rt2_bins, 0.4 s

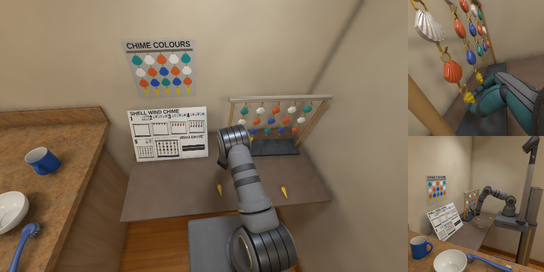R 589 -118 98, 91 -7 -41, -7 -100 0, 8, tips 13 24 104, 13 52 105, 5 37 58. Base. Head -7 49. Camera 18 150 820, 66 -8 -75, -12 -99 0

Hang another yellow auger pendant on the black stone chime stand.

0 129 128 128 129 126 128 255 128 128 128 128 128 128 128 128 128 128 128 128 128 128
